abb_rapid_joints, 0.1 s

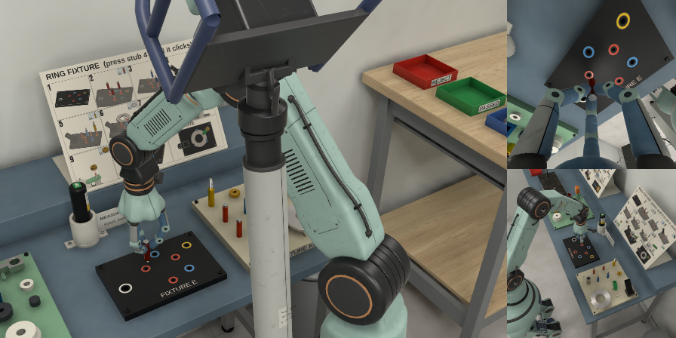R joints -24 25 105 -5 43 -165, 428 198 70, 0 0 -100, -98 -21 0, 7, tips 0 -10 146, 10 6 146, -11 6 146. Torso joints 276. Base. Camera -555 562 978, 69 -45 -57, -53 -85 2
MoveAbsJ [-24.2,25.0,104.8,-4.7,43.3,-164.7], vmax, fine, tool0;
g_MoveTo 7.0;
Set_thumb [0.0,-9.9,145.9];
Set_index [10.5,6.2,145.9];
Set_middle [-10.9,6.0,145.7];
Set_torso [275.8];
Set_base [0.0,0.0,0.0];

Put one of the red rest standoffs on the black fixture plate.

MoveAbsJ [-24.5,26.6,104.6,-4.5,41.5,-165.6], vmax, fine, tool0;
g_MoveTo 0.0;
Set_thumb [0.0,3.8,138.2];
Set_index [-7.6,-4.2,134.0];
Set_middle [7.3,-4.0,133.8];
Set_base [0.0,-0.1,0.0];
